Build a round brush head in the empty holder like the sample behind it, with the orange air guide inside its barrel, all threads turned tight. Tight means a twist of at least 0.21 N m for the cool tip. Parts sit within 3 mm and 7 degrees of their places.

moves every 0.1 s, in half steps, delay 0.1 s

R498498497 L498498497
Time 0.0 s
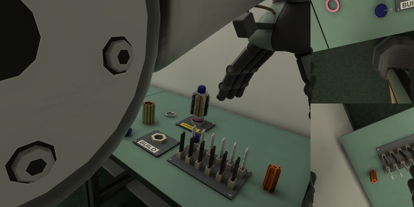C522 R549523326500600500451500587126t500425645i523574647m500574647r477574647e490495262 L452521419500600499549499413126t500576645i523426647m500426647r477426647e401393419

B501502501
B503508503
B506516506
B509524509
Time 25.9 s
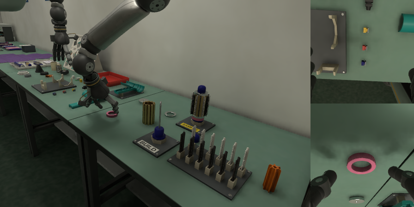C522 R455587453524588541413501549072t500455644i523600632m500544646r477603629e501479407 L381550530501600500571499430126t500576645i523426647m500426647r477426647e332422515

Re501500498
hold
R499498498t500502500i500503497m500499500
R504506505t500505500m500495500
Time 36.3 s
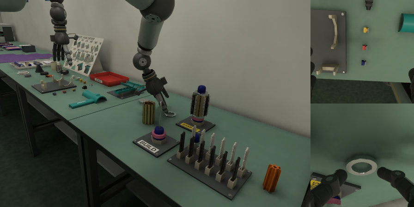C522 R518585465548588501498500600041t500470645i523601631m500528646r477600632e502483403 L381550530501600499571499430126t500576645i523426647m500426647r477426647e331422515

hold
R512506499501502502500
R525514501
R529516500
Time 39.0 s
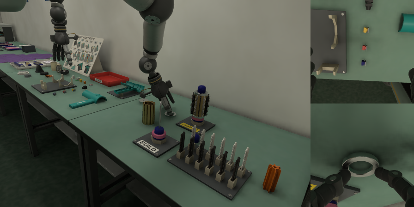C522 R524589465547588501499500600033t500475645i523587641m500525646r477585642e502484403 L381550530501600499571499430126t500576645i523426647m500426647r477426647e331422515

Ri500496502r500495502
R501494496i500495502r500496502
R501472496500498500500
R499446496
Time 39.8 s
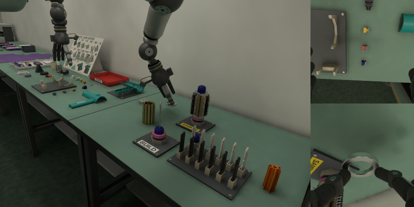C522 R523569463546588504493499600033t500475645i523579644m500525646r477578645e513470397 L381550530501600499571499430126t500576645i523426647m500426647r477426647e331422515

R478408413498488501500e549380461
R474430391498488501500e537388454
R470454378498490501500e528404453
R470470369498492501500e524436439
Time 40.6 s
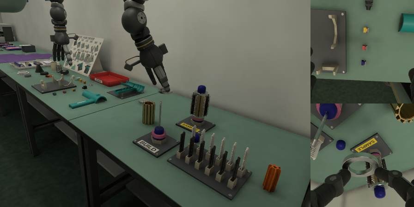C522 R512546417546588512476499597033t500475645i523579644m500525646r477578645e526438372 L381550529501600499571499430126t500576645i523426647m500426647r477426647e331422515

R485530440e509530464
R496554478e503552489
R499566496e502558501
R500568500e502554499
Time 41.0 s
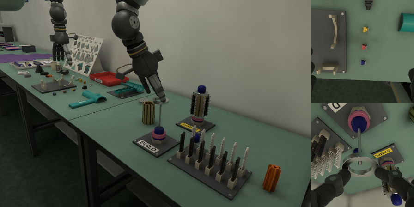C522 R509556407545588512473500596033t500475645i523579644m500525646r477578645e527448368 L381550530500600499571499430126t500576645i523426647m500426647r477426647e331422515

R498566499e500562485
R497566497e500574469
R499558496e500566463
R501546496e497548468
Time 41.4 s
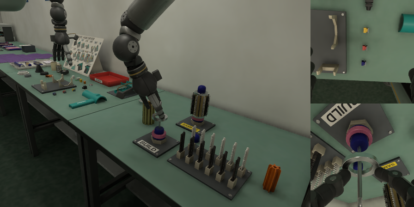C522 R509569407545588512473501596033t500475645i523579644m500525646r477578645e526462363 L381550530501600500571499430126t500576645i523426647m500426647r477426647e331422515

R499524498e498526480
R499506498e502506491
hold
hold
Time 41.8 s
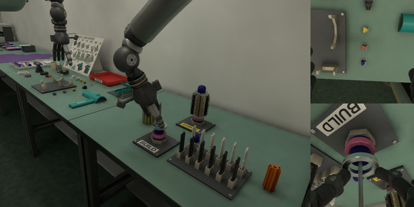C522 R509573407545588512473500596033t500475645i523579644m500525646r477578645e526465361 L381550530501600500571499430126t500576645i523426647m500426647r477426647e331422515

hold
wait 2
R498500499
hold
R498498499
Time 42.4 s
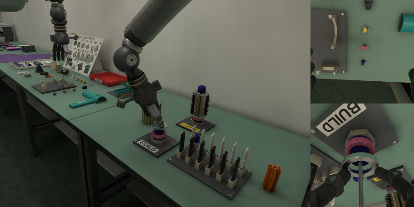C522 R509573407545588512473500596033t500475645i523579644m500525646r477578645e526465361 L381550530501600500571499430126t500576645i523426647m500426647r477426647e331422515

hold
hold
R501502498
R503504497501500502500
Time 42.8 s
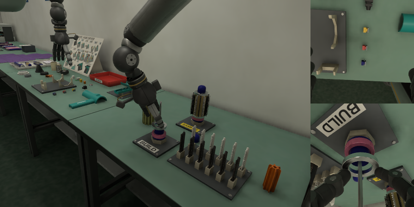C522 R509573407545588512473500596033t500475645i523579644m500525646r477578645e526465361 L381550530501600499571499430126t500576645i523426647m500426647r477426647e331422515

R503506497
R501508498e501508487
R499510498e498516486
R499510498e498516486
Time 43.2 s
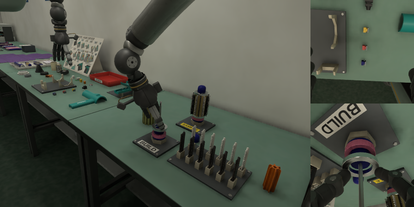C522 R509575407544589512473500596033t500475645i523579644m500525646r477578645e526467358 L381550530501600499571499430126t500576645i523426647m500426647r477426647e331422515

R499510498e497514490
R499508498e498508494
R499506498e500502500
hold
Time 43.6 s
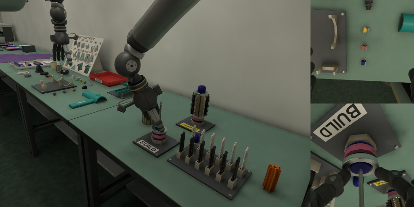C522 R509577407544589512473500596033t500475645i523579644m500525646r477578645e525469357 L381550530501600500571499430126t500576645i523426647m500426647r477426647e332422515

R499500498
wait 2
R499504498t500510497i500501500m500484495r500502499
R499510498t500503499i500510495m500492498r500512494
Rt500496500i500518490m500502500r500518489
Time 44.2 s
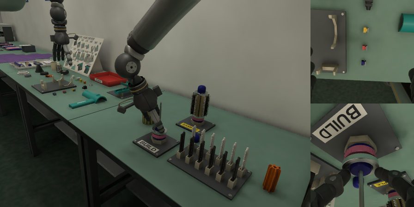C522 R510579407544589512473500596033t500475645i523581644m500525646r477581644e525470357 L381550530501600500571499430126t500576645i523426647m500426647r477426647e332422515

Rt500493500m500506500r500516490
R499500498t500492500i500513491m500507500r500512491
Rt500494500m500505500r500510492
Ri500504496
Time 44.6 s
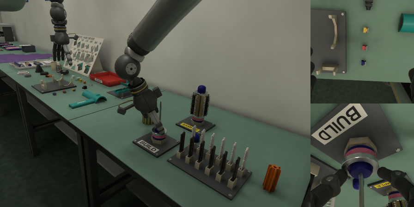C522 R510579407544589512473500596045t500468645i523599633m500531646r477599632e525470357 L381550530501600499571499430126t500576645i523426647m500426647r477426647e332422515

R493488496t500499500i500504496
R484466494i500504496
R477448494i500503498
R477436494
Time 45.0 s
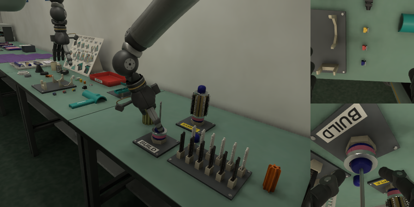C522 R506571406544589513473500596046t500467645i523599632m500531646r477602629e525469358 L381550530501600500571499430126t500576645i523426647m500426647r477426647e331422515

R489422491499500502500i500504496e509452518
R507400488498502507500e515420494
R535392476496506509500i500502498
R562404455496508509500
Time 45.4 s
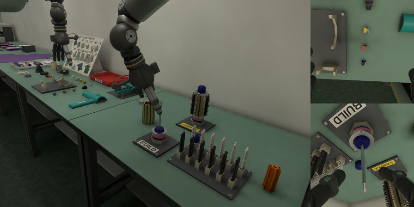C522 R510551403540591510475500597046t500467645i523602629m500531646r477602629e528455353 L381550530501600499571499430126t500576645i523426647m500426647r477426647e331422515

R587432438497506511500
R600468428497506511500
R609494424498506509500
R612508425498504509500
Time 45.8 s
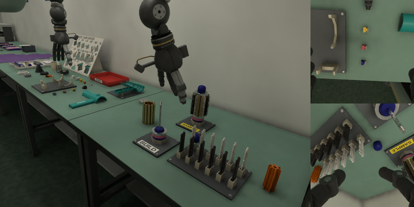C522 R531545387533594507480500598046t500467645i523602629m500531646r477602629e522449319 L381549529501600500571499430126t500576645i523426647m500426647r477426647e331422515

R612512425498502507500
R610514425500504506500
R607514424500504506500
R611514423498504507500
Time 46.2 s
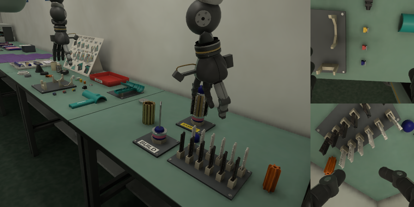C522 R553548373528596505482500598046t500467645i523602629m500531646r477602629e513450304 L381550530501600500571499430126t500576645i523426647m500426647r477426647e331422515

R608520426498504509500e505496503
R604534427498504509500e514496521
R589552440500504506500
R564576453498504507500
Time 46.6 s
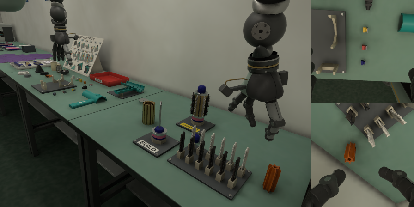C522 R575556358521598504485499599046t500467645i523602629m500531646r477602629e515450307 L381550529501600500571499430126t500576645i523426647m500426647r477426647e332422515

R537578471498504507500
R517562487499504504500
R503540495
hold
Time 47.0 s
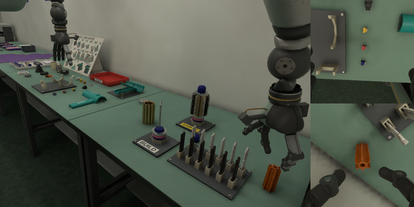C522 R581570354517598502487500599046t500467645i523602629m500531646r477602629e520454315 L381550529500600500571499430126t500576645i523426647m500426647r477426647e332422515

R496500499
hold
hold
hold
hold
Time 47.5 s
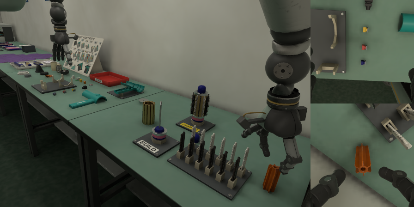C522 R580570354518598503487500599046t500467645i523602629m500531646r477602629e520454315 L381550529500600500571499430126t500576645i523426647m500426647r477426647e332422515

R498498501
hold
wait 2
R504512501t500503500m500497500
R511528503500502500500t500505500m500495500
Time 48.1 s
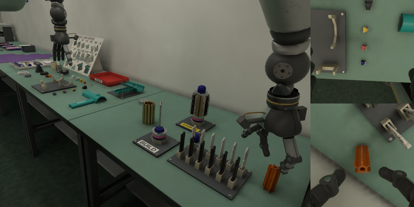C522 R580570355518598503488500599046t500467645i523602629m500531646r477602629e520455316 L381550529500600500571499430126t500576645i523426647m500426647r477426647e332422515

R509534504
R504530501t500505500m500495500
R502516499t500505500m500495500
Rt500505500m500495500
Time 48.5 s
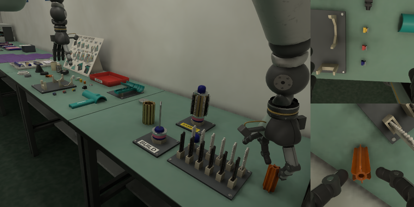C522 R583578355517598502488500599036t500472645i523602629m500525646r477602629e522458321 L381550530500600500571499430126t500576645i523426647m500426647r477426647e332422515

Rt500505500m500495500
Rt500505500m500495500
R498498501t500504500m500495500
Rt500504500m500495500
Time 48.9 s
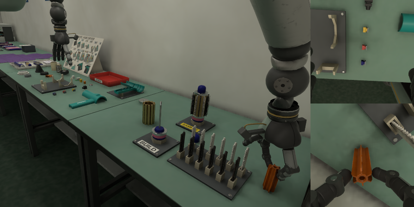C522 R583577355518598502488500599025t500478645i523602629m500520646r477602629e522458321 L381550529500600500571499430126t500576645i523426647m500426647r477426647e331422515

Rt500504500m500495500
Rt500504500m500495500
Rt500499500m500495500
R498498499t500501500m500497499
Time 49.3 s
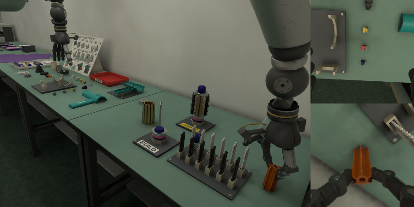C522 R583578355518598502488500599018t500481645i523602629m500516647r477602629e522458321 L381550529500600500571499430126t500576645i523426647m500426647r477426647e332422515

Rt500505498i500497503m500493497r500497502
Rt500509497i500494505m500489495r500494505
Rt500510496m500489495r500494505
Rt500509497i500494505m500489496r500494505
